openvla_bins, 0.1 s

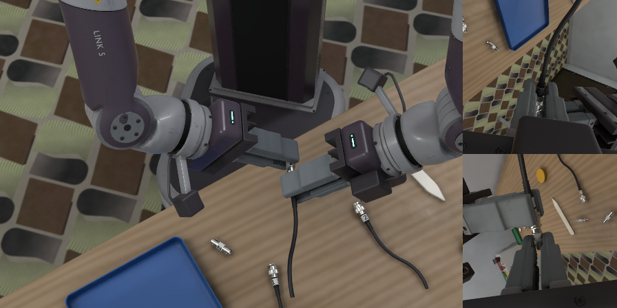R 65 0 954, 84 20 51, -54 41 74, 10. L 79 40 934, -78 36 51, -62 -33 -71, 13. Camera 1079, -5 -46 -89

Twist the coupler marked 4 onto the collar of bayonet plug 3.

128 128 128 128 133 126 1 128 128 128 126 124 130 1
